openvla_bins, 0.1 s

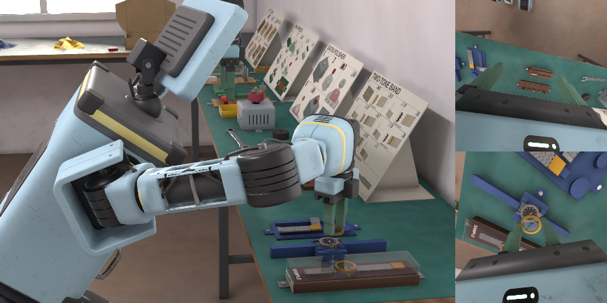R 233 161 1490, 0 95 32, 61 -25 75, 40. L -1 -161 1786, 0 95 31, -13 -31 94, 110. Base. Camera 693, 0 -95 -31

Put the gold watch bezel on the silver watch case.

125 130 131 128 128 128 70 128 128 128 128 128 128 255 128 128 128
